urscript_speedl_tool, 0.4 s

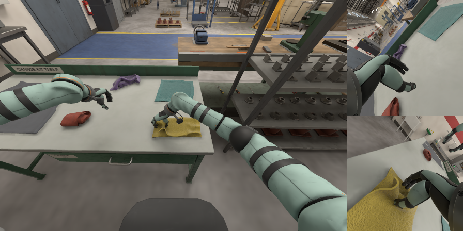R -69 524 376, 0 100 -1, -100 0 0, 40, tips 13 13 105, 18 66 106, 4 66 106. L -316 386 409, 0 100 9, 0 9 -100, 36, tips 13 -15 105, 17 -64 106, 3 -63 105. Base. Head 0 42. Camera 752, 0 76 65, 100 0 0

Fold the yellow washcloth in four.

speedl(in_tool([0.011, 0.019, -0.056, -0.05, -0.01, 0.00]), a=5) # right
rq_move(104) # right
set_thumb([0.000, -0.008, 0.000]) # right
set_index([0.000, 0.006, 0.000]) # right
set_middle([0.000, 0.007, 0.000]) # right
speedl(in_tool([0.000, 0.000, 0.000, 0.00, 0.00, 0.00]), a=5) # left
rq_move(142) # left
set_thumb([0.000, 0.000, 0.000]) # left
set_index([0.000, 0.000, 0.000]) # left
set_middle([0.000, 0.000, 0.000]) # left
set_base([0.000, 0.000, 0.000])
set_head([0.00, 0.00])
